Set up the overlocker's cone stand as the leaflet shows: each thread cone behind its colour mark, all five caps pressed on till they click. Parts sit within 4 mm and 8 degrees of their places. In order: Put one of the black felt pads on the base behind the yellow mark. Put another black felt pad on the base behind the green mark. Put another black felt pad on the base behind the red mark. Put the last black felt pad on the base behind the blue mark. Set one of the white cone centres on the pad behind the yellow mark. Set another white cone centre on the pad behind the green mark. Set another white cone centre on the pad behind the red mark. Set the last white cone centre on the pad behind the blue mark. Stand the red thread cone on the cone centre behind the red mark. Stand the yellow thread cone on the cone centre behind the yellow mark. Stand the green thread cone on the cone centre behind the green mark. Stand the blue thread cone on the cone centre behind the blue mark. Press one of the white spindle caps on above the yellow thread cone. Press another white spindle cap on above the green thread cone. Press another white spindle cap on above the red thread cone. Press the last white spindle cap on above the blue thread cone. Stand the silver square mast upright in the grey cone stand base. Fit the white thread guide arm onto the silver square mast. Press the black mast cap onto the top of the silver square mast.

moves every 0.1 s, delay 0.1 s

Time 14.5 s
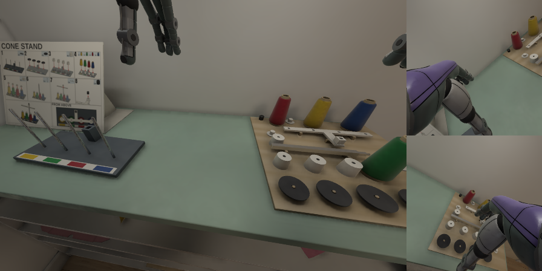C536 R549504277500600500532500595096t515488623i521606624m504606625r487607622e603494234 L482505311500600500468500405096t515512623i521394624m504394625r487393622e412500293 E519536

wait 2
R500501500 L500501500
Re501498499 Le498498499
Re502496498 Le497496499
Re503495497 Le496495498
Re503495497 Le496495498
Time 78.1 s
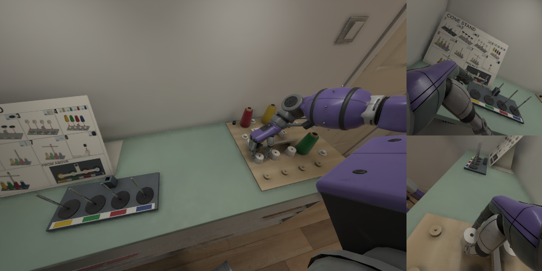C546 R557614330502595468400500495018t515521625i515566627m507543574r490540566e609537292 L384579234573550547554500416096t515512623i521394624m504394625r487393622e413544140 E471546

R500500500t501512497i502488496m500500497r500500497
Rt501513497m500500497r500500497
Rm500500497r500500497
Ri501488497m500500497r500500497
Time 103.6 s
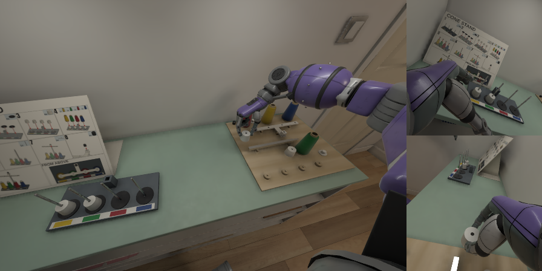C546 R541595344502595468400501497016t515524624i516567625m506544568r490540559e600539301 L384579234573550547554500416096t515512623i521394624m504394625r487393622e413544140 E471546

R450489475500503500500m500500497r500501498
R450490475500503500500
R452490476500503501500m500501498r500501499
R451490476500503501500
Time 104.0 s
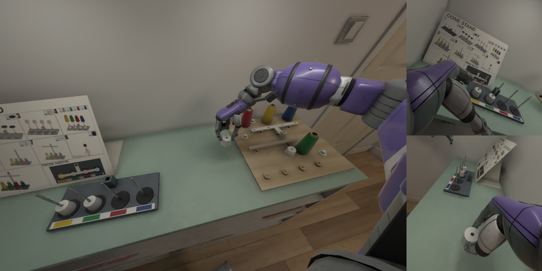C546 R522591335501595468400501501016t515524624i515567625m506544564r490542557e599538303 L384579234573550547554500416096t515512623i521394624m504394625r487393622e413544140 E471546

R450490476
R451490476500502501500e479501516
R451489475500503501500e476499517
R451489475500503500500e473500518
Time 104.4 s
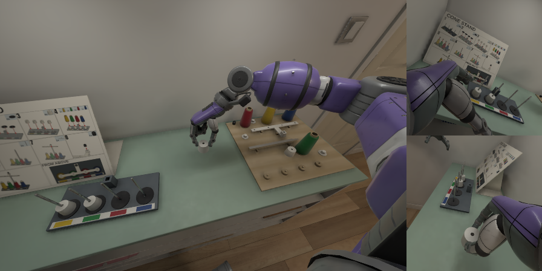C546 R497587323499595468400501505017t515524624i515567625m506545563r490542556e591539309 L384579234573550547554500416096t515512623i521394624m504394625r487393622e413544140 E471546

R452490476500503500500e469502518
R451490476500503501500e464500518
R451490476500503501500e461498517
R451490476e458498516
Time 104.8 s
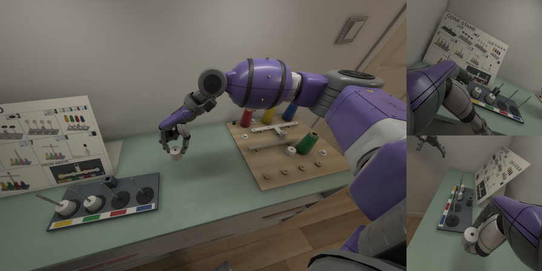C546 R476582313498595468400501509017t515524624i515567625m506545563r490542556e577539317 L384579234573550547554500416096t515512623i521394624m504394625r487393622e413544140 E471546

R452490476500502500500e455496514
R452490476500503500500
R451489475500503501500
R451490475500503501500t502512497i501489497m500500499r499501499
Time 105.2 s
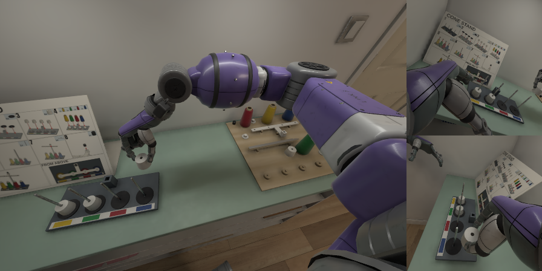C546 R455577302497595468401501512017t515524624i515567625m506545563r490542556e557537323 L384579234573550547554500416096t515512623i521394624m504394625r487393622e413544139 E471546

R450493476500503501500
R453498477500503500500e451495497
R466506483e466499496
R480512490500501501500e480505496
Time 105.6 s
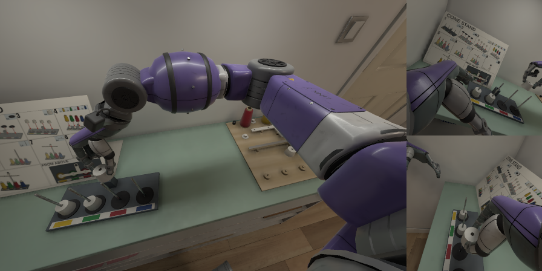C546 R435575292496595468401501516017t516524624i515567625m506545562r489543555e535536324 L384579234573550547554500416096t515512623i521394624m504394625r487393622e413544139 E471546

R493511497500501501500
hold
hold
R500500500
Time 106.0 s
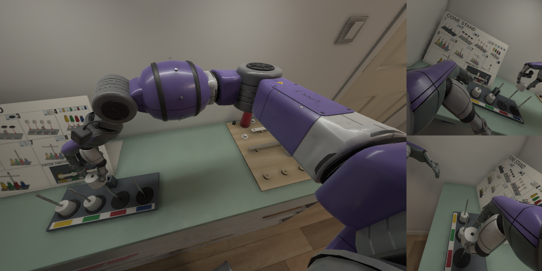C546 R431579291495595468401500517017t516524624i515567625m506545562r489543555e530537323 L384579234573550547554500416096t515512623i521394624m504394625r487393622e413544140 E471546

hold
R500503500
R500507500
R500517500
R500527500
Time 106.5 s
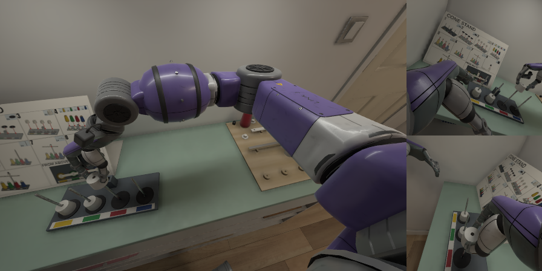C546 R431581291495595468401500517017t516524624i515567625m506545562r489543555e530538323 L384579234573550547554500416096t515512623i521394624m504394625r487393622e413544140 E471546

R500540500
R500550500e501524496
R500548500
R500540500
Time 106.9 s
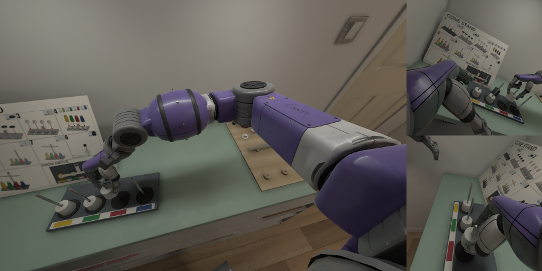C546 R431599290495595468401501517017t516524624i515567625m506545562r489543555e530547321 L384579234573550547554500416096t515512623i521394624m504394625r487393622e413544139 E471546

R500529500
R501520500t500512498
R500511500
hold
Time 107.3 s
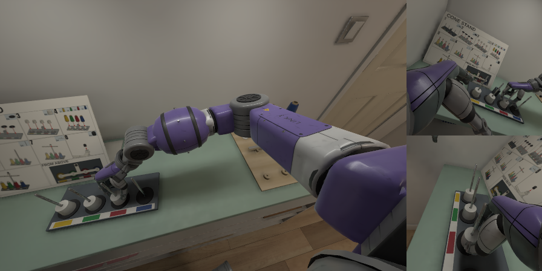C546 R431611290495595468401500517017t515524624i515567625m506545562r489543555e530554319 L384579234573550547554500416096t515512623i521394624m504394625r487393622e413544139 E471546

R500500500
hold
Rt501509498i502491498
R500500500500501500500t500503499i500497499
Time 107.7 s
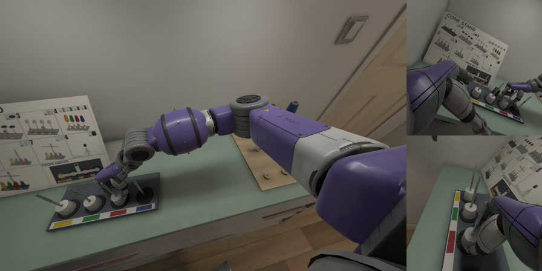C546 R431611290495595468401500517017t515524624i515567625m506545562r489543555e530555319 L384579234573550547554500416096t515512623i521394624m504394625r487393622e413544140 E471546

R500500500500502500500t500499500i500501500
R500500500500502500500t500499500i500501500
R500500500500502500500t500498500i500502500
R500500500500502500500t500498500i500502500
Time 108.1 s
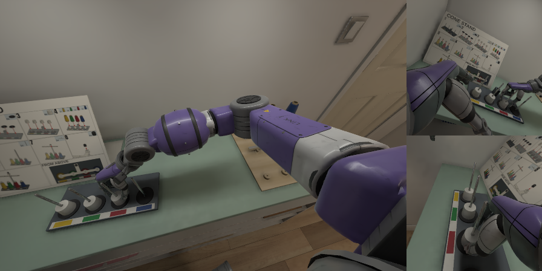C546 R431611290494595468402500519020t515522624i515569625m506545562r489543555e530555319 L384579234573550547554500416096t515512623i521394624m504394625r487393622e413544140 E471546

R500498500500502500500t500495500i500506500m500499502r500499502
R500487500t500490500i500511500m500499506r501498506
R500474500t500490500i500511500m500499508r501497506
R500460500t500494500m500499507r500498506e500475507
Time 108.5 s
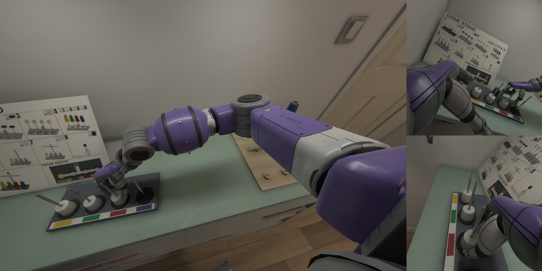C546 R431607290493595468402500521031t515515625i515578625m506544567r490542559e531555320 L384579234573550547554500416096t515512623i521394624m504394625r487393622e413544139 E471546

R500449500m500500505r500499505
R500444500500499499500m500500503
R504447501
R519463505501499499500m500500501r500500501
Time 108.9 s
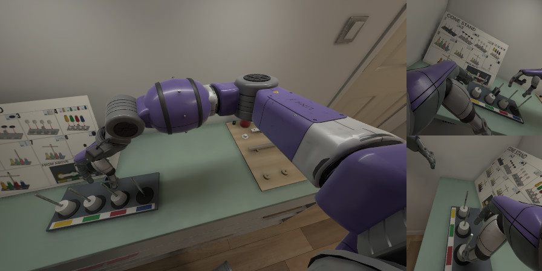C546 R431589291493595468402500521037t515511624i515583625m506543573r490540565e531543322 L384579234573550547554500416096t515512623i521394624m504394625r487393622e413544140 E471546

R536479511502499500500e535485506
R548493514502501500500e550490505
R553502515502503499500
R554507515503504499500
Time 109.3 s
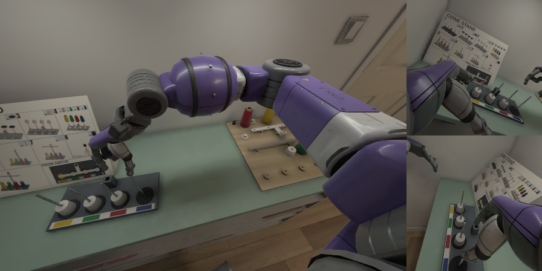C546 R447578295493596471402500522037t515511624i515583625m506543574r490540566e544536324 L384579234573550547554500416096t515512623i521394624m504394625r487393622e413544139 E471546

R555508516503504499500
R553508516503504498500
R554509516503504498500
R553509515503504499500e557496476
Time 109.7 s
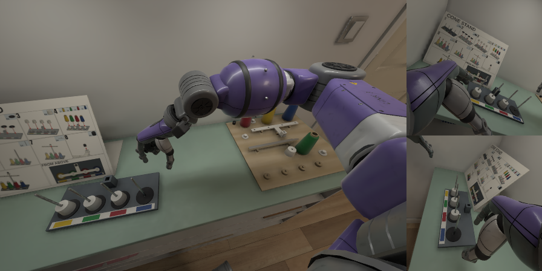C546 R471581302493597477404500528037t515511624i515583625m506543574r490540566e569537321 L384579234573550547554500416096t515512623i521394624m504394625r487393622e413544139 E471546

R554509515502505498500e554493472
R553508515502504498500
R553508515503504498500
R552508515503504499500
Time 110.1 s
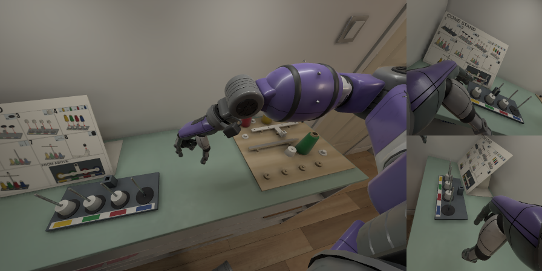C546 R494584309493598481406500534037t515511624i515583625m506543574r490540566e593534308 L384579234573550547554500416096t515512623i521394624m504394625r487393622e413544139 E471546

R553508516503504498500
R554508516502505498500
R553508516502505498500
R553508515503504498500
